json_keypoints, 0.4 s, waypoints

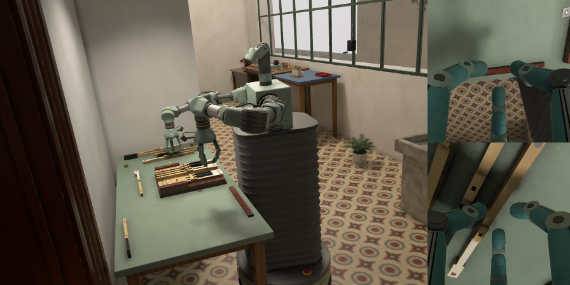R 562 -373 49, 0 0 -100, -20 98 0, 32, tips 0 -25 147, 21 12 147, -21 12 147. L 370 331 220, 0 0 -100, 52 -85 0, 31, tips 0 24 147, 20 -12 147, -21 -12 147. Base. Camera 395 1760 771, -4 -95 -31, -99 8 -12
{"right": {"points": [562.5, -373.4, 169.4, 567.6, -398.8, 49.3, 557.1, -347.6, 49.5], "thumb": [0.0, -24.5, 146.6], "index": [20.9, 11.8, 146.8], "middle": [-20.9, 11.8, 146.9]}, "left": {"points": [370.2, 331.4, 340.5, 383.6, 309.5, 220.5, 356.9, 353.5, 220.5], "thumb": [0.0, 23.6, 146.7], "index": [20.2, -12.0, 146.8], "middle": [-20.8, -12.1, 146.6]}, "base": [0.0, 0.0, 0.000]}

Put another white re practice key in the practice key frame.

{"right": {"points": [562.0, -372.1, 137.0, 567.2, -397.5, 16.9, 556.6, -345.9, 17.1], "thumb": [0.0, -24.0, 146.6], "index": [21.0, 11.8, 146.7], "middle": [-20.8, 12.1, 146.8]}, "left": {"points": [370.2, 331.3, 340.6, 383.6, 309.2, 220.6, 356.9, 353.2, 220.6], "thumb": [0.0, 23.7, 146.7], "index": [20.3, -12.1, 147.1], "middle": [-20.4, -11.9, 147.0]}}
